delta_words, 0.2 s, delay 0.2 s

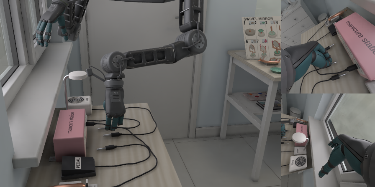R -330 245 1111, 0 100 0, -47 0 -88, 96, tips 15 -12 123, 21 106 124, 4 106 125, -13 107 122. L -107 494 876, -15 96 23, -25 -26 93, 0, tips 15 -44 123, 24 -52 125, 6 -49 125, -10 -40 63. Camera 539, 0 39 92, 100 -1 0

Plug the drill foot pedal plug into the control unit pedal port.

R right 0 L right 20 up 17 near 34 tipnear 8 tipright 2 open 24t500516501i501485501m501483501r500500503
